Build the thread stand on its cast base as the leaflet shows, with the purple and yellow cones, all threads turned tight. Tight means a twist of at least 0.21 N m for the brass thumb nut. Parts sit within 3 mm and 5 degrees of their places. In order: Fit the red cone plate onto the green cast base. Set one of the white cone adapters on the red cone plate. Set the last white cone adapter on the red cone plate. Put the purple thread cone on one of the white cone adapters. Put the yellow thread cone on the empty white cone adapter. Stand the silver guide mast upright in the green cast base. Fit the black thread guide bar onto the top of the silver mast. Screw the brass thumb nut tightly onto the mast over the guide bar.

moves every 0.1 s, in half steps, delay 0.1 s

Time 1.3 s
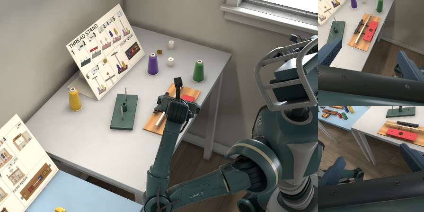C544 R614782584414544474473504596110e703819586 L520764524509557581597514479110e499796442

hold
R500496500 L500496500
R500484500e500484500 L500484500e500484500
R500468500e500468498 L500470500e500468498
R500456500e500456500 L500456500e500456500
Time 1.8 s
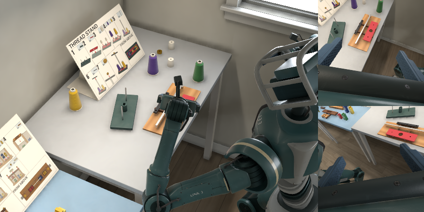C544 R614779584414544474473504596110e703817586 L520761524509557581597514479110e499794443

R500448500e499450506 L500448500e497450506
R500446500e501448508 L500446500e497448506
R500454500e499454504 L500454500e498454502
R500460500e500460498 L500460500e500460500
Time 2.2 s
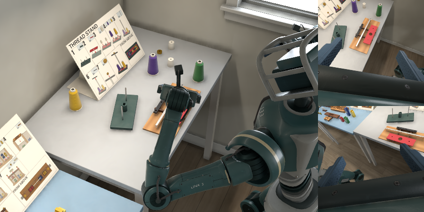C544 R614768584414544474473504596110e703807587 L520750524509557581597514479110e498784443

R500462500e500462498 L500460500e500460498
R500460500e500462500 L500460500e500460500
R500460500e500462500 L500462500e500462500
R500462500e500462498 L500462500e500462500
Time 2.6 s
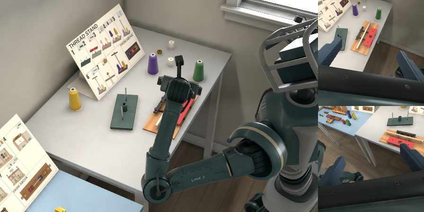C544 R614759584414544474473504596110e703798587 L520741524509557581597514479110e498775443

R500470500e499468492 L500468500e503468494
R500484500e500480488 L500482500e503480492
hold
hold
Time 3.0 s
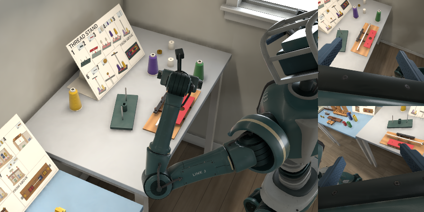C544 R614754584414544474473504596110e703791586 L520736524509557581597514479110e499768442

hold
hold
R500498500
B503499501
B511496503
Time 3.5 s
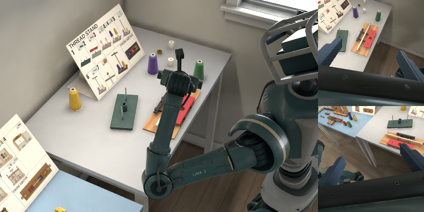C544 R614754584414544474473504596110e703791586 L520736524509557581597514479110e499768442

B523493506
B535489510
B545486512
B552483514
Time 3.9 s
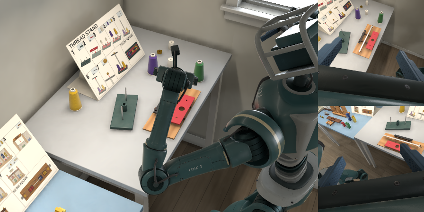C544 R608754592414544472471504596110e696791595 L515736530508557582597515481110e495768448

B557482516
B561481517
B563481517
B561481517
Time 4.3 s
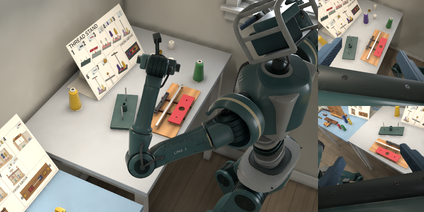C544 R590754613416544468467504594110e679791620 L500736547504557582598514485110e484768464

B558482516
B552484515
B544487513
B535489510
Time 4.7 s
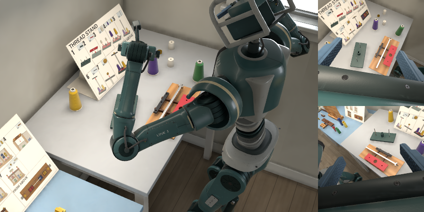C544 R570754634418544464462504592110e659791645 L484736564500557582598514490110e472768480

B525492507
B513496503
hold
hold
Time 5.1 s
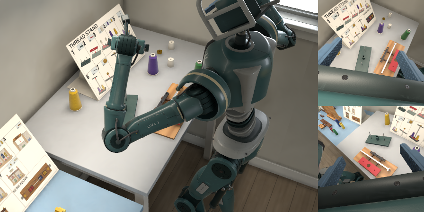C544 R561754644419544462460505591110e649791657 L476736571498558582599514492110e466768487

hold
hold
hold
hold
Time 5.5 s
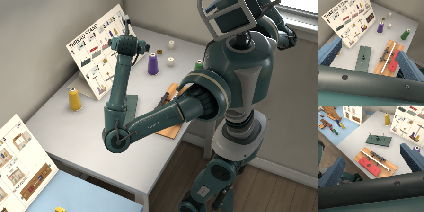C544 R561754643418544462460504592110e649791656 L477736571498557582599514492110e466768487

hold
hold
R498502502
R496504501498500500500
R495508503e494506499
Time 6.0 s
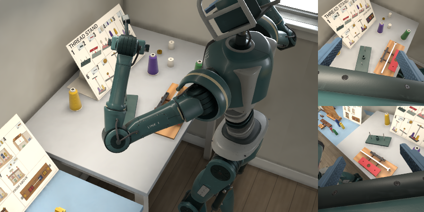C544 R561754643418544462460504592110e649791656 L476736571498557582599514492110e466768487

R493510503496500497500e490510502
R489514504494498497500e487510504
R485518504494498497500e485512504
R483520506495498495500e483514506
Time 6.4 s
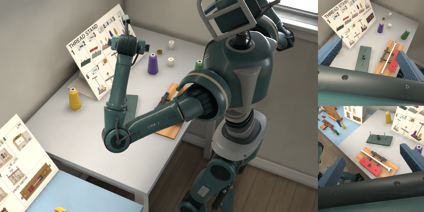C544 R559757644419544460459508591110e648793657 L476736571498557582599514492110e466768487

R481524503493498495500e481512503
R477528503493498495500e479518503
R474530500493496495500e473520504
R472532498493494493500e471518506
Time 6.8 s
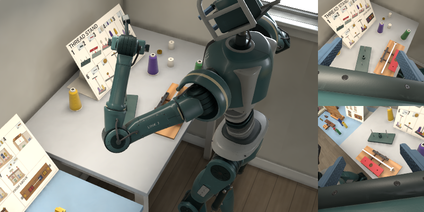C544 R555762644422545456458514590110e644796657 L476736571498557582599514492110e466768487

R469536493493494491500e469518505
R465540489493494491500e465520507
R464542486494492489500e462520509
R462544482494490489500e458520508
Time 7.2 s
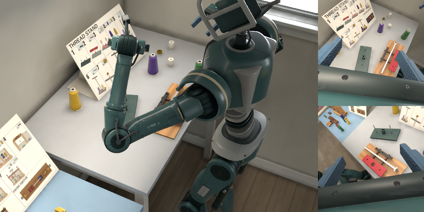C544 R547770643427547450454522586110e637801659 L476736571498557582599514492110e466768487

R459544476496488489500e456518508
R458546467498486488500e454516509
R459548462500486486500e450514509
R460550460502484486500e448514508
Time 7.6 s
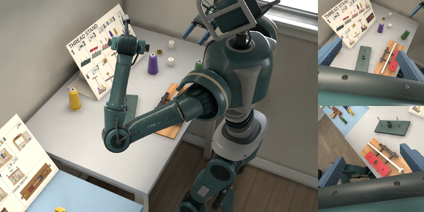C544 R539780637437552442449529581110e627804660 L476736571498557582599514492110e466768487

R460550456504484486500e446512508
R463550450508482485500e446508510
R468550447510482485500
R472550445512480486500
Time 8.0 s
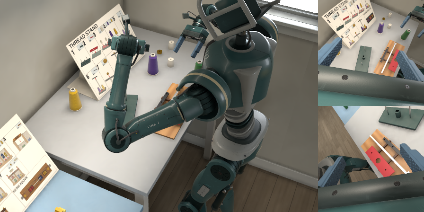C544 R530791626451560437442531575110e616807662 L476736571498557582599514492110e466768487

R476550444514480486500
R480552444516480486500e444496510
R484552447518480487500e446492512
R489552450522478487500e446490508
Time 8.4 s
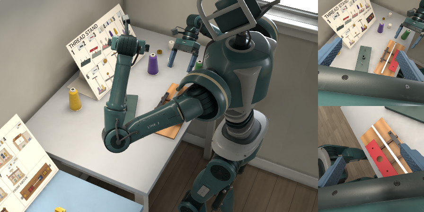C544 R525803614468572438434530569110e603807664 L476736571498557582599514492110e466768487

R495552455524478487500e446488506
R498552459526480490500e450486507
R503552466526480492500e452486507
R506550473527480492500e454484507
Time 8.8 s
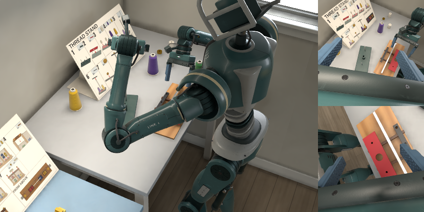C544 R524814604484584449426524563110e592805665 L476736571498557582599514492110e466768487

R507550479527482492500e457482506
R508546485527484494500e459480504
R509544491527484496500e463480505
R511542496527484496500e465480503
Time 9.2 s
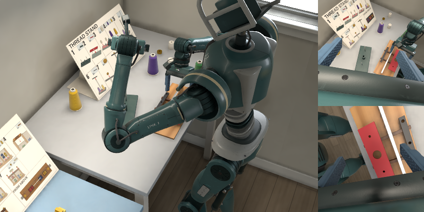C544 R526825600494594466419515556110e582801666 L476736571498557582599514492110e466768487

R510538501525486496500e469482501
R509534505523488497500e471482502
R509530507520488499500e474484500
R507526509520490499500e477484503
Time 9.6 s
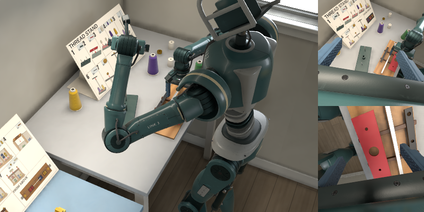C544 R528833600498599483413507550110e575797667 L476736571498557582599514492110e466768487

R506522511518490499500e480484501
R507518509514492498500e484488502
R505514509512494500500e488490500
R503512509510496500500e490492500
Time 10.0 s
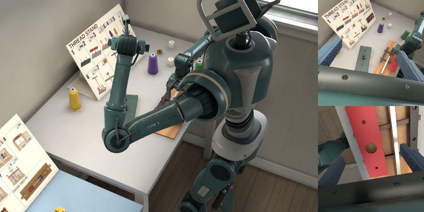C544 R530838602500600496410502544110e571794667 L476736571498557582599514492110e466768487

R501508506506496499500
R502504502
hold
hold
hold
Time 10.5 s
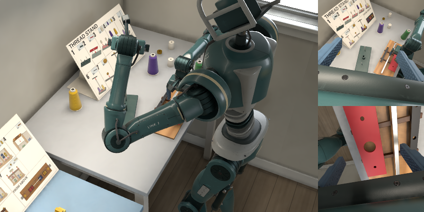C544 R530839603500600500409500542110e570793667 L476736571498557582599514492110e466768487

hold
R500500500500500500464
hold
hold
hold
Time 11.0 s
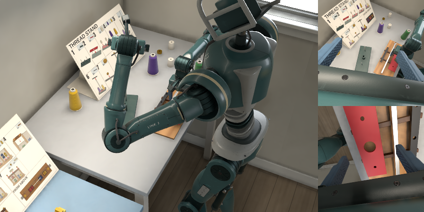C544 R530839603500600500409500542091e570793667 L476736571498557582599514492110e466768487

hold
hold
R500502500
R502512498500500502500
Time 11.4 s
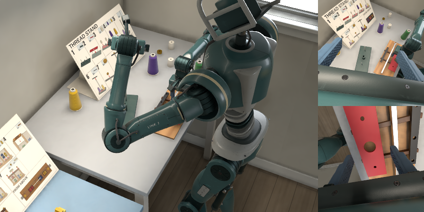C544 R530839603500600500409500542074e570793667 L476736571498557582599514492110e466768487

R504524499
R504536499
R502540498
R500532500500500502500
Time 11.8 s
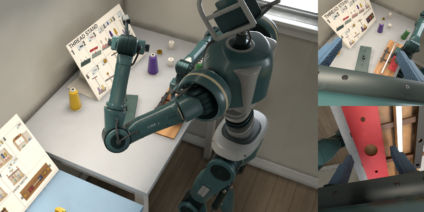C544 R531845603500600500409500542074e571795667 L476736571498557582599514492110e466768487

R500522500
R500514500
R500508500
R500504500
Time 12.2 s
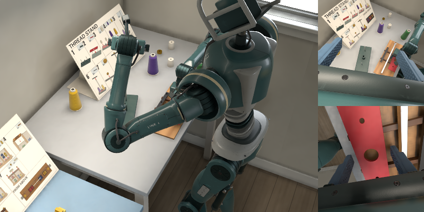C544 R530849603499600499409499542074e573796666 L476736571498557582599514492110e466768487

hold
R500500500500500500460
R500500500500500500460
R500500500500500500460
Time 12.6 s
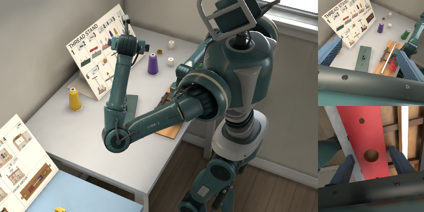C544 R531850603499600499409499542066e573797666 L476736571498557582599514492110e466768487

R500500500500500500460
R500500500500500500490
R500500500500500500490
R500500500500500500490
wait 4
R500484500
R498468500
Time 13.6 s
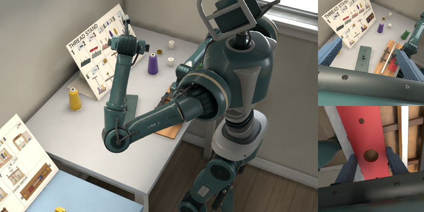C544 R531850603499600499409499542057e573797666 L476736571498557582599514492110e466768487

R492448501
R482438499500498498500
R454444499500492498500
R427458501500488500500
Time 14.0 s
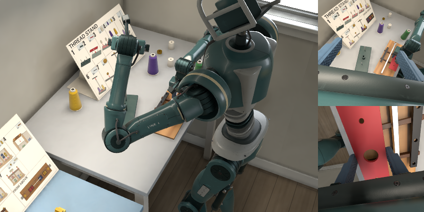C544 R529840603499600499409499542057e569793667 L476736571498557582599514492110e466768487

R409468502500488500500
R403472502500486500500
R403474502500486500500
R403474502500486500500
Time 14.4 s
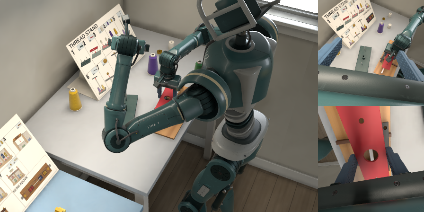C544 R511832603500600499406500533057e557787662 L476736571498557582599514492110e466768487

R401474501500486502500
R401474501502486502500
R400476503502486502500
R402480504500484500500
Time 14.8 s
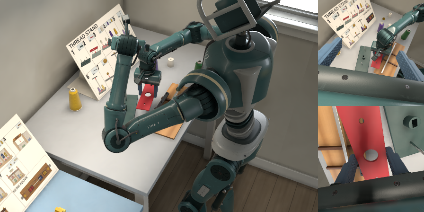C544 R490827603500600500403500523057e545780654 L476736571498557582599514492110e466768487

R411490503500486500500
R419500502502488502500
R441510501502492502500
R463514503502494502500
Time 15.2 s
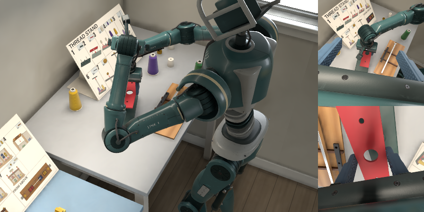C544 R470824603500600500401500513057e534773642 L476736571498557582599514492110e466768487

hold
R496504501
hold
hold
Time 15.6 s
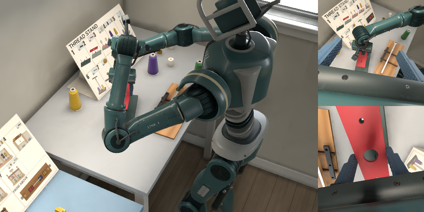C544 R465826603499600501400499510057e532772638 L476736571498557582599514492110e466768487

R500506498
R500512498498500500500
R500516498
R500514500
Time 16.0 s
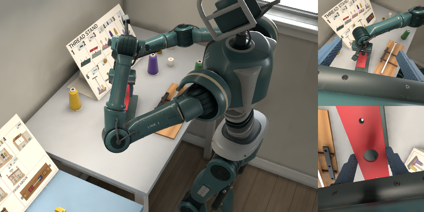C544 R465828603499600500400499510057e532773638 L476736571498557582599514492110e466768487

R500512500
R500514500
R500520500
R500526500
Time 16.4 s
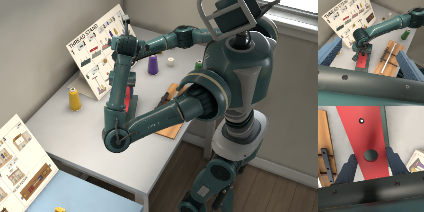C544 R465831603499600500400500510057e533774637 L476736571498557582599514492110e466768487

R500538500
R500548500
R500554500
R500554498
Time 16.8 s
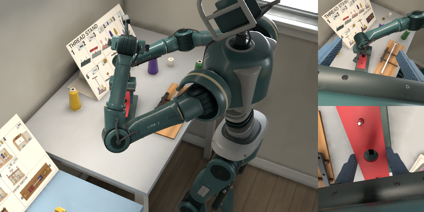C544 R465839603500600500401500510057e533777635 L476736571498557582599514492110e466768487

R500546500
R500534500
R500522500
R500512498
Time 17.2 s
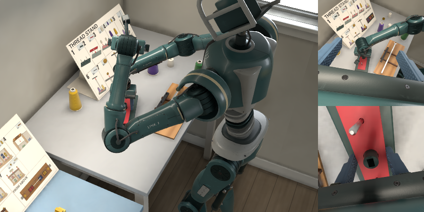C544 R465849603500600500401500510057e534781632 L476736571498557582599514492110e466768487

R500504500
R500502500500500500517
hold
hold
